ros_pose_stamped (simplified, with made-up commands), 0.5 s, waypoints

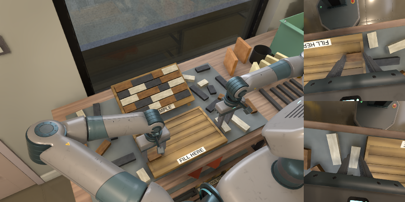R 419 -232 34, 0 0 -100, 4 100 0, 33. L 418 150 49, -1 0 -100, 0 100 0, 71. Base. Camera 13 346 957, 58 -28 -77, -45 -89 -2
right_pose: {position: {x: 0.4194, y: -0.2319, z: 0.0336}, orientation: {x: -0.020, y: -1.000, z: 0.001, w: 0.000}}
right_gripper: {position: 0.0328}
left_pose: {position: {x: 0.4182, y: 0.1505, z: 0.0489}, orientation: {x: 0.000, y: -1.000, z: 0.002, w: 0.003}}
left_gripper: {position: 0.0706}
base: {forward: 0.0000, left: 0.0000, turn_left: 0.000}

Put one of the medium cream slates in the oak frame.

right_pose: {position: {x: 0.4200, y: -0.2304, z: 0.0763}, orientation: {x: -0.048, y: -0.999, z: 0.000, w: 0.001}}
right_gripper: {position: 0.0000}
left_pose: {position: {x: 0.4260, y: 0.1547, z: 0.0835}, orientation: {x: -0.004, y: -1.000, z: -0.001, w: 0.002}}
base: {forward: -0.0002, left: -0.0002, turn_left: 0.000}
